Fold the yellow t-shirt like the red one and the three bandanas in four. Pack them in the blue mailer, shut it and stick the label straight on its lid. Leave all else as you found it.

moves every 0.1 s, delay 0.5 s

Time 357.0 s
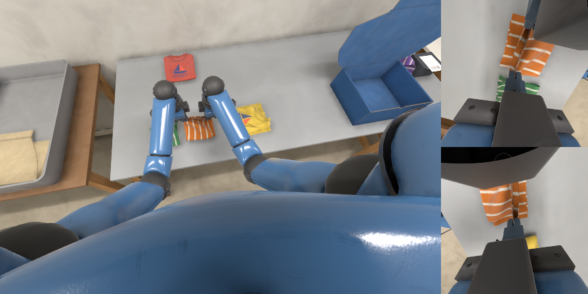C566 R486679367485598510481487597002e533642293 L460678364510599514521512403002e449641278

R500517505493500499500 L498517506493500498500
R500515503495500499500 L499514503494500499500
R500512502496500499500 L499511501496500500500
R501508500497499499500 L499508500497500500500
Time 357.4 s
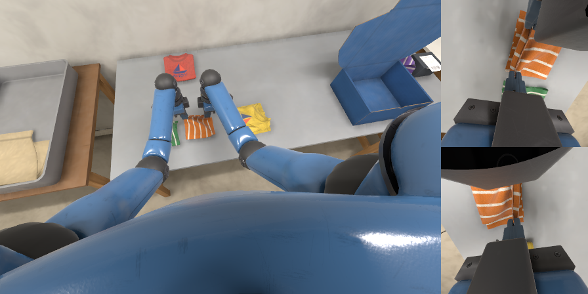C566 R485685373488599498480499598002e529636304 L459685371512599503520500402002e449634290

R501505500498500499500 L499505499
R501503499499500499500
hold
L499500500
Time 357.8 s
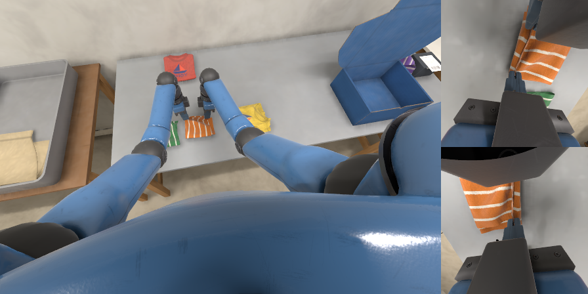C566 R484693376490599487480510597002e526629311 L458693374514599492519489403002e448626299

hold
R501501499500500500533 L499500500500501500533
hold
hold
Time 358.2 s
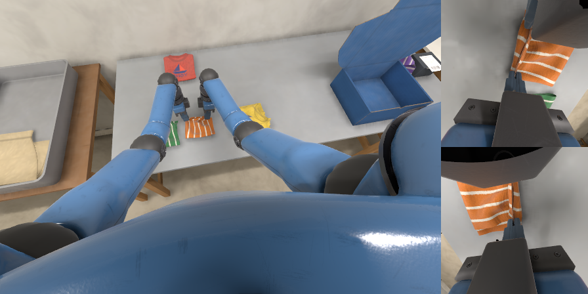C566 R484695376491598484480514597002e525626315 L458695374515598489519486403002e448624302

hold
R500501499
hold
hold
hold
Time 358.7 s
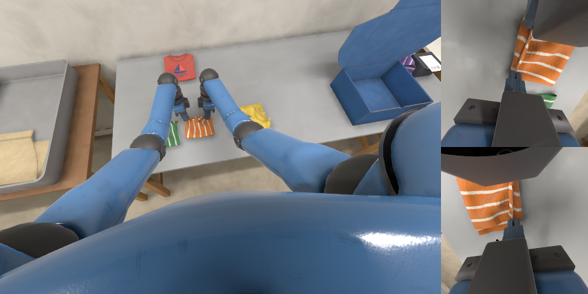C566 R484695376490598484480514597002e525626315 L458695374515598489518486403002e448624302

hold
hold
hold
R500498501 L501498501
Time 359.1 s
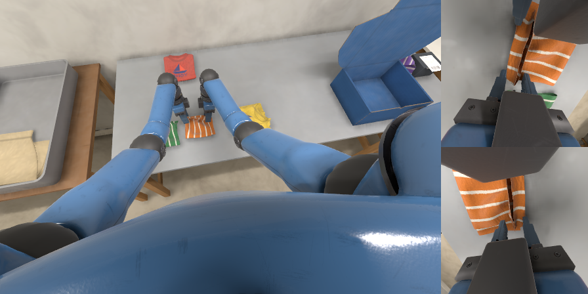C566 R485695376491598484480514597035e525626314 L458695374515598489518486403035e448624302

R501497504 L501497503
R502495508502500500500 L500495506501499501500
R502493512504500501500 L498493509504499501500
R504489512507500501500 L497489510507500501500
R506485510510501502500 L495486507510500502500
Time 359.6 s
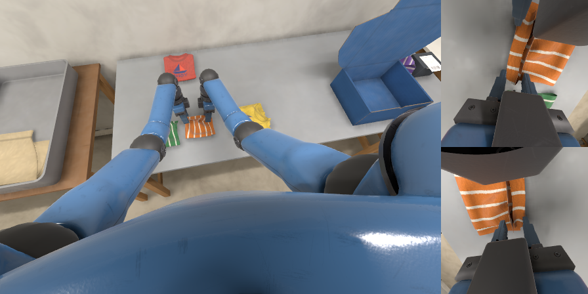C566 R485695376491598484480514597035e525626314 L458695374515598489518486403035e448624302

R508480504511501502500 L494480499511499503500
R510475498511501502500 L493475492511499503500
R512474495511501502500 L493474489511499502500
R513477494509503502500 L493476488509497501500
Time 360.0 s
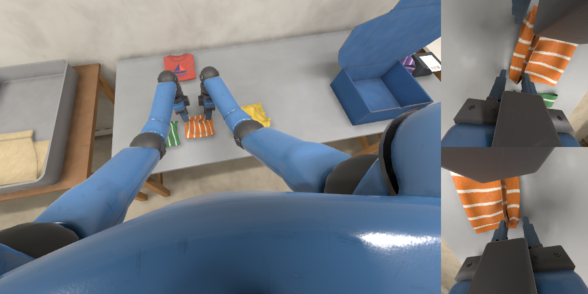C566 R485693379490599487480511597035e525626315 L458693377514599492519489403035e448623302

R511483494506508503500 L495483489506493500500
R509489494503512503500 L496489490504488499500
R509492493502514503500 L497491489503486499500
R511491491502515502500 L497491486503485498500
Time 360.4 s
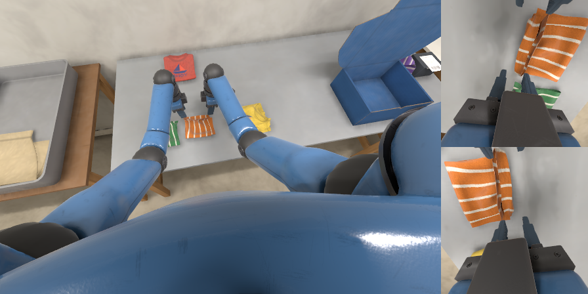C566 R488685382487599502481495598035e529633308 L455685377510599507520505402035e447632293

R512491488502515502500 L498491483503485498500
R513491487501514503500 L498491481502485498500
R514491486501514503500 L498491480502486498500
R515491486502515503500 L497491479503486498500
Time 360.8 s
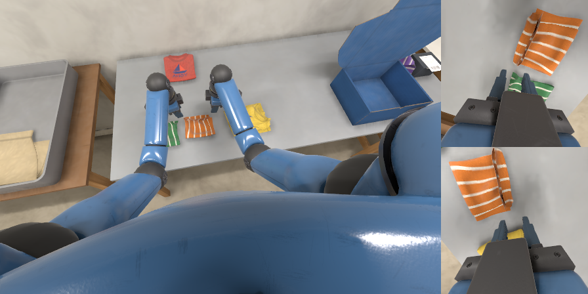C566 R493677379484598514492484598035e534639300 L453677372509598519531516406035e447638283

R515491486502515503500 L497491479503486499500
R515491486502514503500 L497492478503485499500
R514492486502514502500 L497492478502485498500
R514493486501515502500 L497492479502486498500
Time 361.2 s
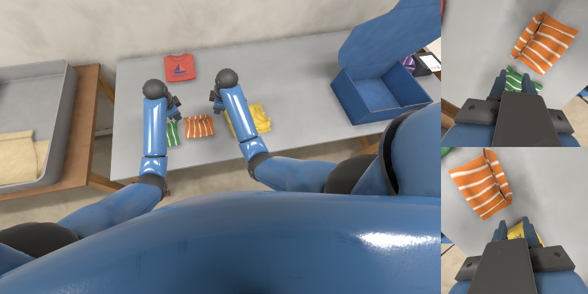C566 R499673374484597521515482597035e537643293 L452673365506597525552518416035e447643275

R514493487501515503500 L497493481503486498500
R514493488501514503500 L496494482503486498500
R513494488501514504500 L497493482502486497500
R513494489501514505500 L497493482502486495500
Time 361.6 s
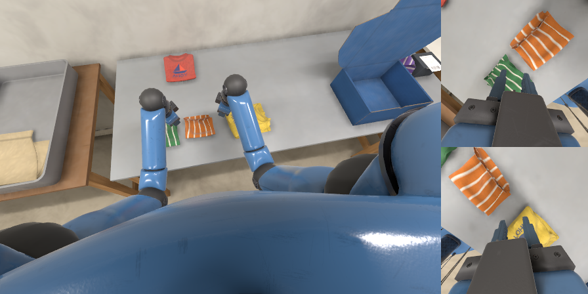C566 R505669368485595527537480591035e541646285 L450669356502595531569521431035e447646265

R513494489501514505500 L497494482502486495500
R512494489500514505500 L497494482502486496500
R512494489500514505500 L497495482502486496500
R513494489500514505500 L497495483503486495500
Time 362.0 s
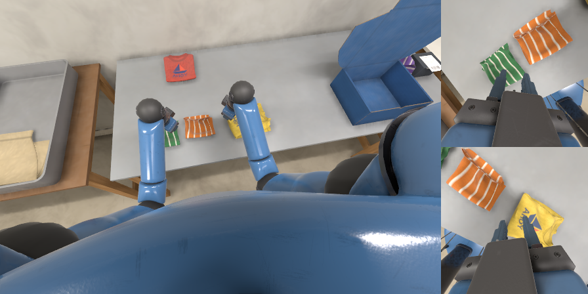C566 R511666362488594532557480580035e544649278 L449666347498594535583521449035e447649256

R513494489500514505500 L496494483503486495500
R512495490500514505500 L496494483502486496500
R512495490501514505500 L496495483502486496500
R513495490501514505500 L497496483502486496500
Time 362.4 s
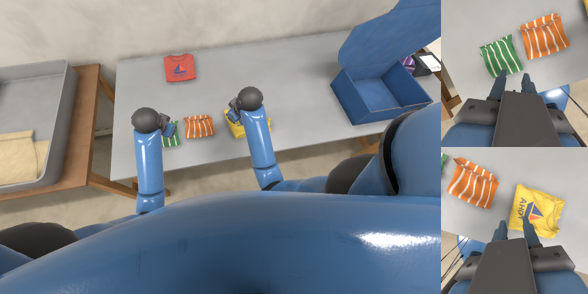C566 R517663357488592536575485565035e547650272 L447663339497593537594516469035e447650249

R512496490500513505500 L497496484502487496500
R511497491500512504500 L497496486502488496500
R509497493500510503500 L497497489502490497500
R507497495500508502500 L498498491501492497500
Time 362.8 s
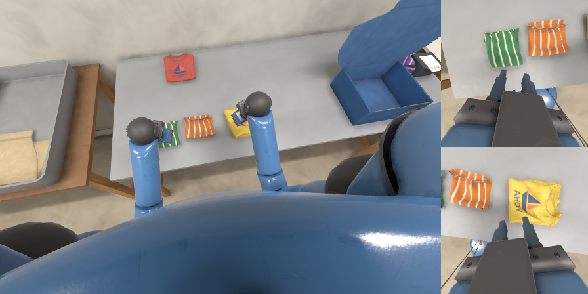C566 R522661353488592538586490549035e549651266 L446661332495591540599511488035e446651241

R504499497500505502500 L498499494501495498500
R502500498500503501500 L499500496501497499500
hold
hold
